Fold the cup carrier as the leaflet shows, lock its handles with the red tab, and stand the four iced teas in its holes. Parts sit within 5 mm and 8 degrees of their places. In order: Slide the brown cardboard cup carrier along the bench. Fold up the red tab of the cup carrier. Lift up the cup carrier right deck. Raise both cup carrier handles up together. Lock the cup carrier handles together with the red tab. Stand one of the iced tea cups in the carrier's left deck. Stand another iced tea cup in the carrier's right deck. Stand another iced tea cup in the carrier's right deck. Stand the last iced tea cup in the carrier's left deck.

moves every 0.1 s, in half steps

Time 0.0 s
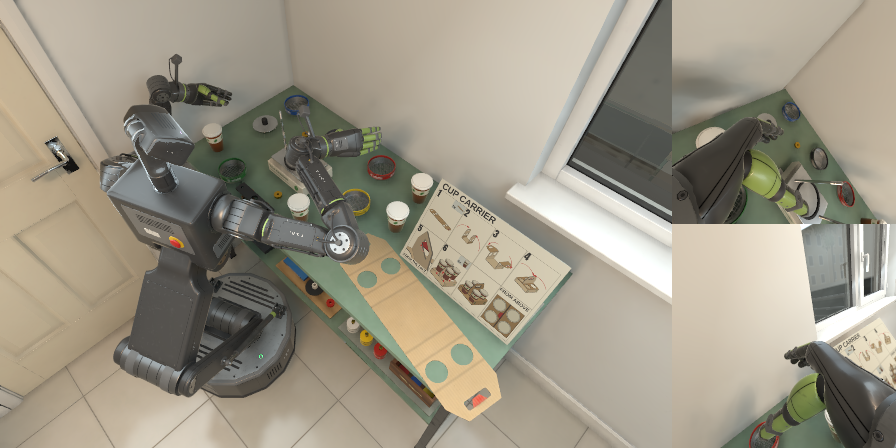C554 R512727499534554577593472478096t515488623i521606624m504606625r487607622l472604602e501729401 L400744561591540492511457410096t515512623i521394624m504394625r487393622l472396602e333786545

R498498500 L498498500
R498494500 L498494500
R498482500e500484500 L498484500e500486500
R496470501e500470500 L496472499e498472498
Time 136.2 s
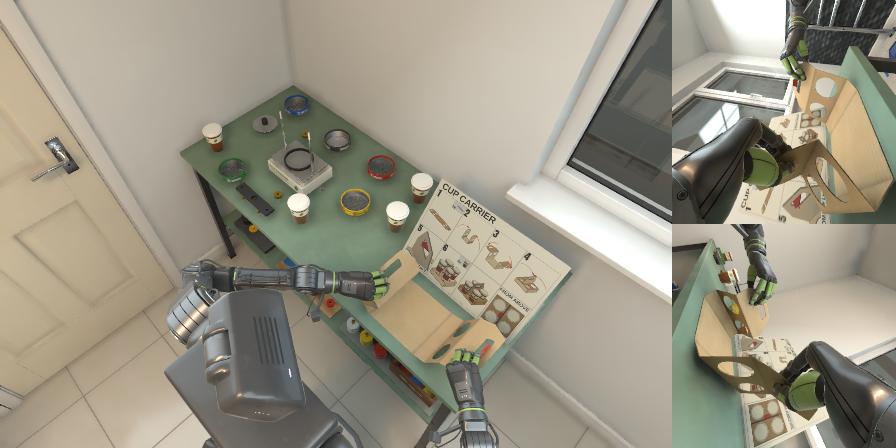C554 R577785350538553576455439565000t520541623i520554627m505552626r489543620l472548609e564742230 L526783403574553541433551554000t516460624i525449626m505449625r487453622l472451609e399767399

R500498500498502500500 L455492547476500477500
L460492540481500482500
L470494529486500487500i496516493l501501500
L485498516493500493500
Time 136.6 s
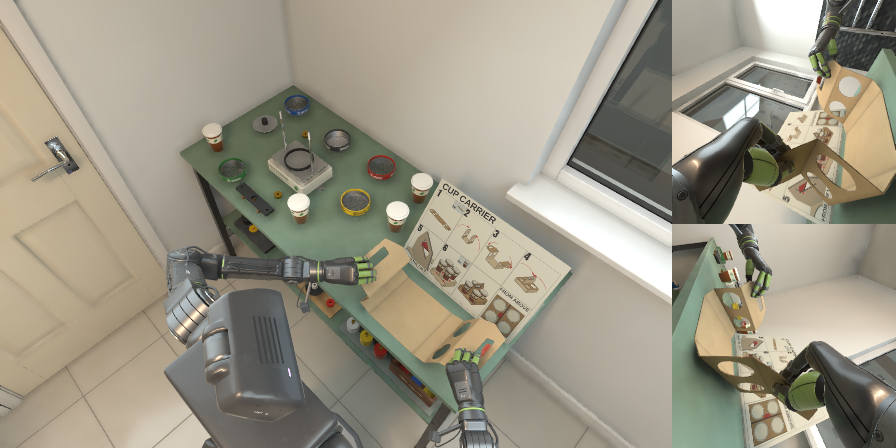C554 R577785350539553575455439566000t520541623i520554627m505552626r489543620l472548609e564742230 L518781411582548533442568545000t516460624i524448626m505449625r487453622l472452609e392757404

hold
Rt503528485i499481492
hold
hold
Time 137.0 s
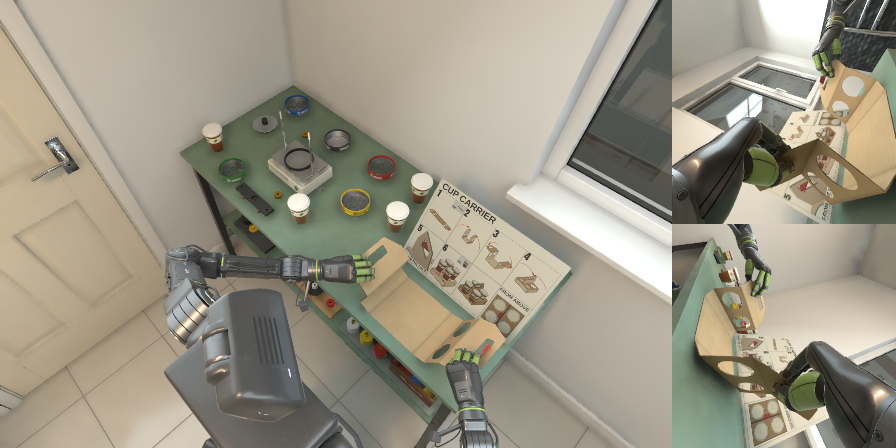C554 R577785350539553575455439566000t520541623i520553626m505551626r489543620l472548609e564742230 L518781412582547533443569545000t516460624i524449626m505449625r487453622l473452609e391757404

hold
R491494506502502502500 L493494505
R483488517505502505500 L486492512
R475484526 L480490519
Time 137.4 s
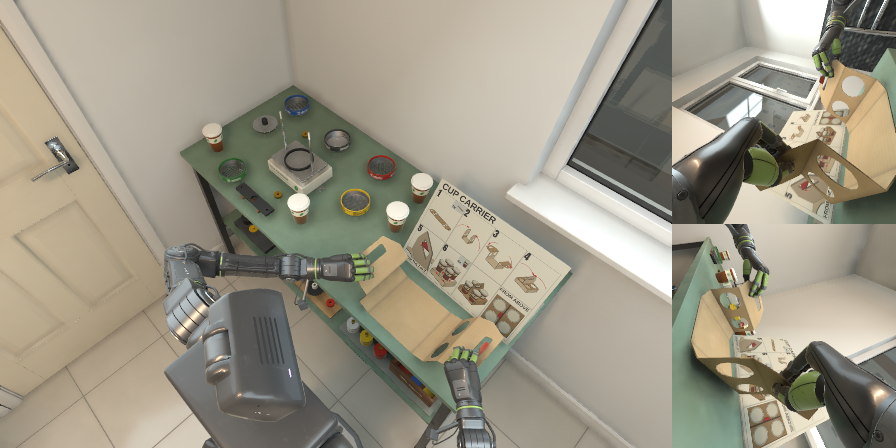C554 R576784352538552576457437565000t520541623i520553626m505551626r489543620l472548609e564744231 L517780413582547533443569545000t516460624i524449626m505449625r487453622l473452609e390755405

R468484533502500502500 L475492524
R465488536500500500500 L473494526498500500500
R465494536496500497500 L473498526
R465502534 L473502526
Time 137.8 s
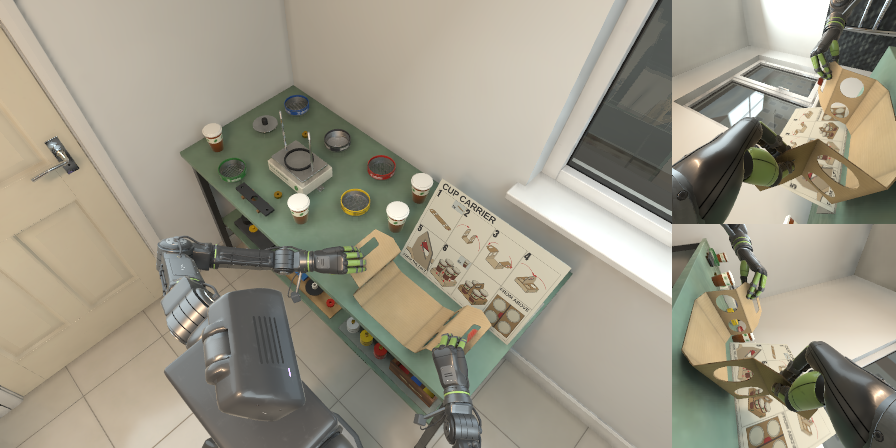C554 R568782360538553576456437565000t520541623i520553626m505551626r489543620l472548609e560754234 L512780418582547532443569545000t516460624i524449626m505449625r487453622l473452609e387749407

R466508532500502498500t504528485i499483493m500492496 L473506526498500498500t503472486i495515493l501501499
R468516531 L476510522
R470526529 L476512522498498500500
R475532526502500502500i492482492 L478514522496498497500t504472487i498517492
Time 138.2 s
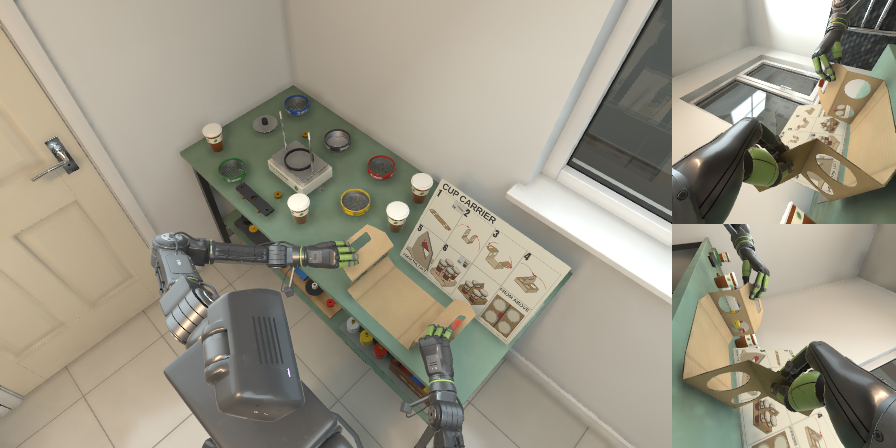C554 R561786367538552576456438565000t523540623i527552626m505551626r489543620l472548609e550769240 L506782424583546532444570544000t516460624i521448626m505449625r487453622l474453608e385746407

R478538522503500505500 L478520522496500497500
R483548517503500505500e518496524 L480524521
R488554512503500507500e528486523 L483524517496500497500t504473487i499519492l499499500
R495556503501500506500t501528485i494476490e521490518 L487520514
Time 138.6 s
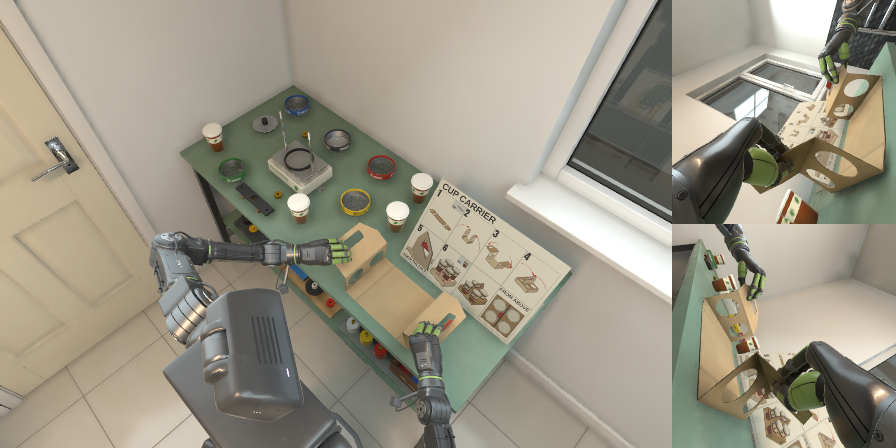C554 R556792372536548580458432560000t524542623i525557628m505552626r489543620l472548609e553769246 L501786429584545531446573542000t515460624i520448626m505449625r487453622l474453608e385746407

R501554496497500504500 L492516509498500500500e506500503
R505542493t495523489m500489494 L497510504
R509524494
Ri497477491m500490495
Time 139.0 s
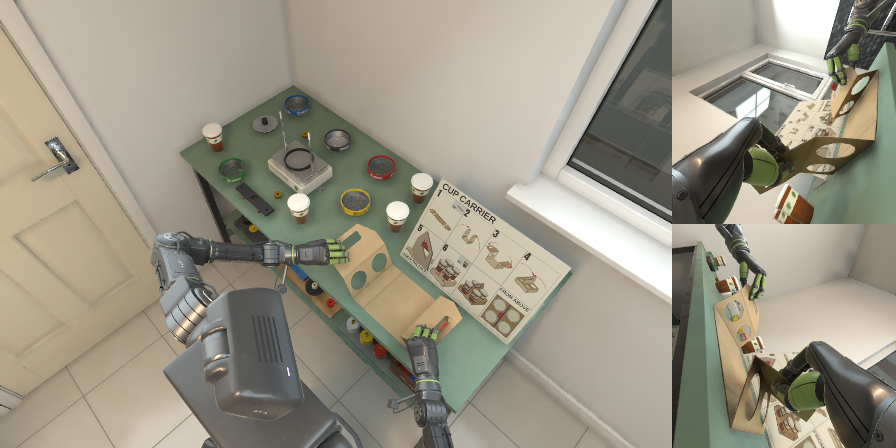C554 R556799372535549580459431560000t522542623i522555627m505552626r489543620l472548609e554768248 L500789430584545530446574541000t516460624i521448626m505449625r487453622l473452608e386746408

R505502495496502501500t498525487i497478491 L500498500500498500500
L498498500
hold
L500496498
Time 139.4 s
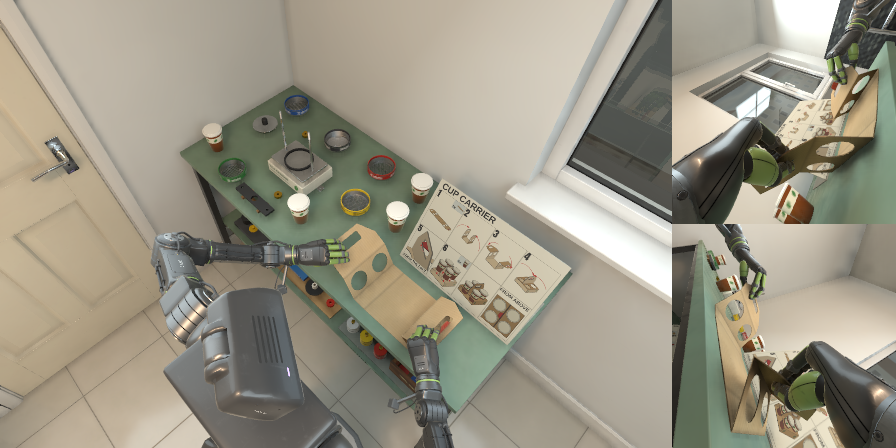C554 R556799372535549579460431561000t521542623i522555627m505552626r489543620l472548609e554768248 L500789430584544530446574541000t516460624i521448626m505449625r487453622l473452608e386746408

hold
Rt500526487i497479491 L503494496
R505496495500500502500 L506490491496500497500
R507486493501500504500 L513484486495498495500t502472487i498517492
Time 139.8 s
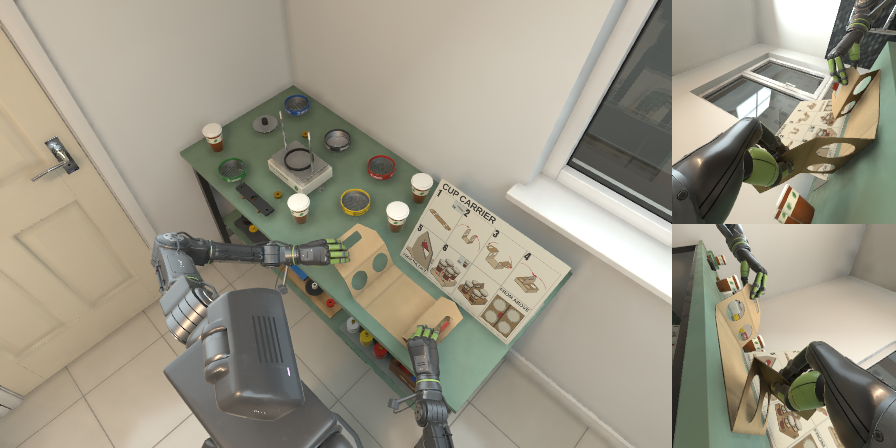C554 R556799372535550580460431560000t521542623i520555627m504552626r489543620l472548609e554768248 L501788429585544530447575540000t516460624i521448626m505449625r487453622l473452608e386746407

R507478493505500505500 L520478477495498495500
R507474493505500505500 L525476472i498515493
R510472492t501527486i499480492 L528476470i496511496
R510470490498502500500 L528478468502502502500i495508497
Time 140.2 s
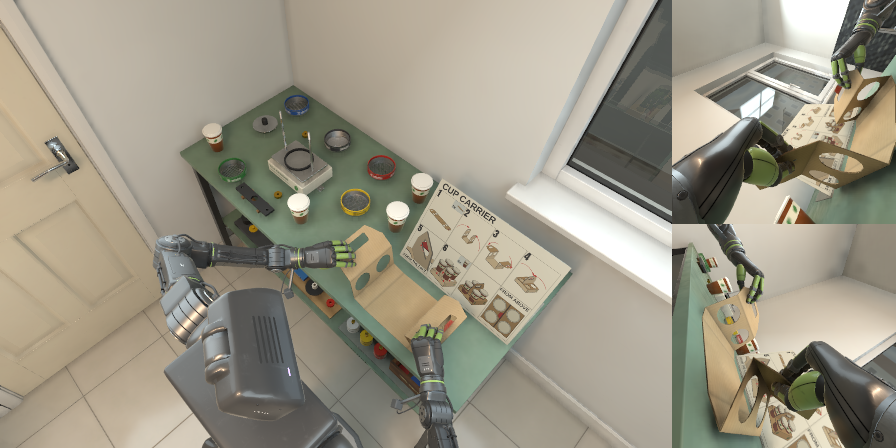C554 R558793371533548581461428558000t522542623i521555627m504552626r489543620l472548609e556765246 L506784424585543529448577538000t516461625i527450626m505449625r487453622l473451609e387748407

R510472488 L528480467504502503500
R508474487496502497500t500526487 L530482467506500503500i496513494
R508474489495502495500 L530486467505500505500
R503472494493500495500 L530486467505500505500t504472487i497514494
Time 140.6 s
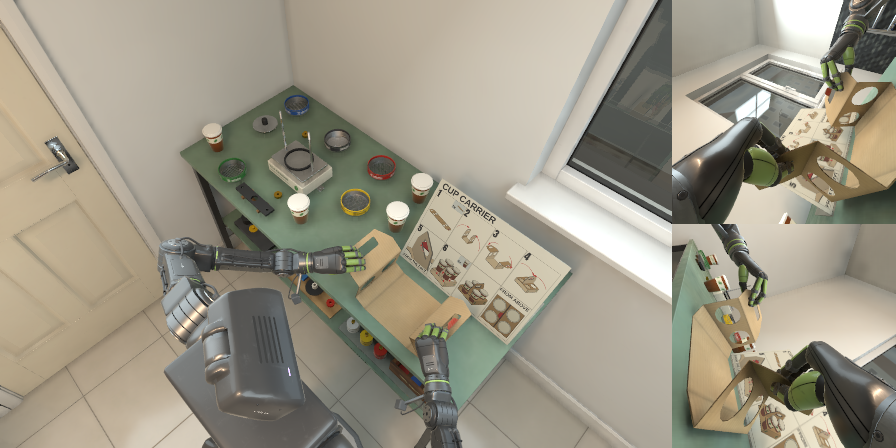C554 R560788369535549579460431561000t523541623i526553626m505552626r489543620l472548609e555765242 L513780417584545530446574541000t514460624i521449626m505449625r487453622l472451609e389751406

R500470498491500492500 L530488467507500505500
R500470498490500490500 L528490467507500507500i499517492
R500470498490500488500t501527486 L529494465507500507500t505472487i501519491
R503476496490502490500e444546518 L528496467507500505500
